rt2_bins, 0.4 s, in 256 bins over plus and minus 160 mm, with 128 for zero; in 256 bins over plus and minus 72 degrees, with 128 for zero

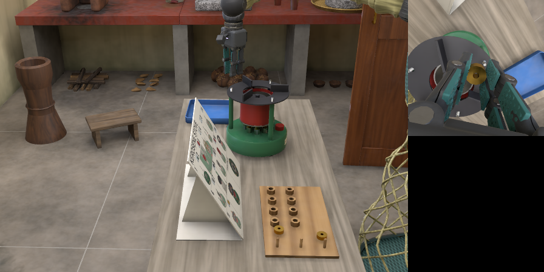R 751 -242 313, 0 0 -100, 38 -92 0, 24. Camera 1159 1412 943, -16 -87 -47, -98 19 -2

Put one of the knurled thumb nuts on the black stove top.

0 133 110 116 128 128 134 255
